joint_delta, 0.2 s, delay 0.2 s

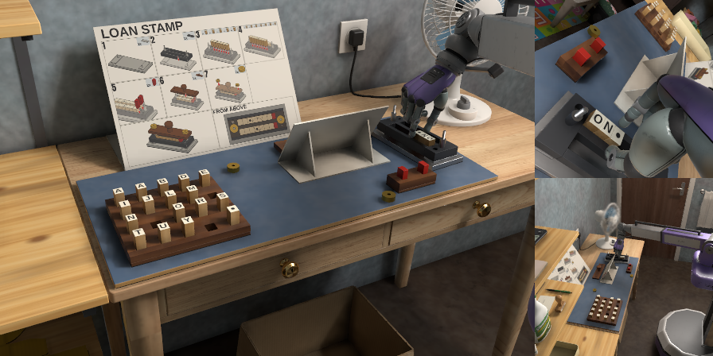R joints 18 82 235 35 -94 -118, 713 -104 67, 9 1 -100, -13 99 0, 10, tips 15 27 122, 15 68 123, 6 36 84, -8 31 75, -18 31 67. Torso joints 635. Base. Camera -160 612 566, 80 -33 -50, -38 -93 1

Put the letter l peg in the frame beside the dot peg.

R471532443519548614499t500500500i500501500m500501502r500501502l500501503 B500500500
